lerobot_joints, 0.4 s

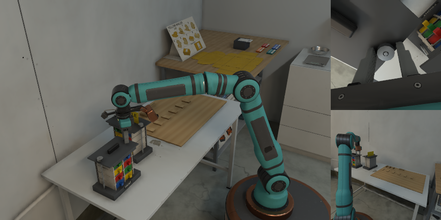R joints -17 17 79 0 84 168, 797 220 210, 0 0 -100, 48 -88 0, 34. Base. Camera 350 1400 1045, 18 -86 -48, -98 -20 -2
{"j1.pos": -16.7, "j2.pos": 16.7, "j3.pos": 78.9, "j4.pos": -0.2, "j5.pos": 84.2, "j6.pos": 167.9, "grip.pos": 31, "forward.pos": 0.0, "left.pos": 0.0, "turn_left.pos": 0.0}

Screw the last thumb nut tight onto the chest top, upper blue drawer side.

{"j1.pos": -16.6, "j2.pos": 16.9, "j3.pos": 78.7, "j4.pos": 0.0, "j5.pos": 84.4, "j6.pos": 161.4, "grip.pos": 36, "forward.pos": 0.0, "left.pos": 0.0, "turn_left.pos": 0.0}
